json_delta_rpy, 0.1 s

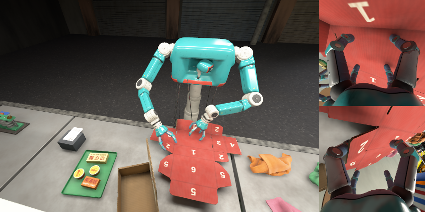R 571 -133 866, 39 65 -65, 17 64 75, 101, tips 0 -57 123, 57 0 123, 0 57 123, -57 0 123. L 403 29 813, 17 -37 -91, -66 65 -39, 100, tips 0 57 123, 56 0 123, 0 -57 123, -57 0 123. Base. Camera 1132 -62 1619, -76 -18 -62, -23 97 -1

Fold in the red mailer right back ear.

{"right": {"position": {"x": 2.8, "y": 12.0, "z": 4.9}, "rotation": {"roll": -0.2, "pitch": 2.7, "yaw": 0.0}, "grip": 0.79}, "left": {"rotation": {"roll": -0.2, "pitch": 0.8, "yaw": 0.0}}}
